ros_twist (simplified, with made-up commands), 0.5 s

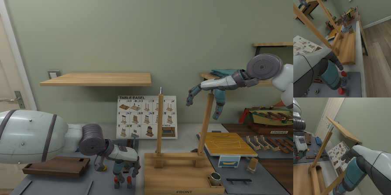R 777 -241 1144, 16 17 -97, 68 69 23, 100, tips 21 -2 153, 34 118 155, 10 118 155. L 671 80 872, 0 0 -100, -50 86 0, 17, tips 21 -32 153, 23 -84 155, 9 -55 93. Base. Head 0 20. Camera 242 0 1389, 94 0 -34, 0 -100 0

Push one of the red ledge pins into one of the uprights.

right_twist: {linear: {x: 0.000, y: 0.000, z: 0.000}, angular: {x: 0.00, y: 0.00, z: 0.00}}
right_gripper: {position: 0.100}
right_thumb: {thumb_x: 0.000, thumb_y: 0.000, thumb_z: 0.000}
right_index: {index_x: 0.000, index_y: 0.000, index_z: 0.000}
right_middle: {middle_x: 0.000, middle_y: 0.000, middle_z: 0.000}
left_twist: {linear: {x: -0.002, y: 0.000, z: -0.015}, angular: {x: 0.00, y: 0.00, z: 0.00}}
left_gripper: {position: 0.014}
left_thumb: {thumb_x: 0.000, thumb_y: -0.008, thumb_z: 0.000}
left_index: {index_x: 0.000, index_y: 0.006, index_z: 0.001}
left_middle: {middle_x: 0.000, middle_y: 0.000, middle_z: 0.000}
cmd_vel: {linear: {x: 0.000, y: 0.000}, angular: {z: 0.000}}
head: {pan: 0.00, tilt: 0.00}
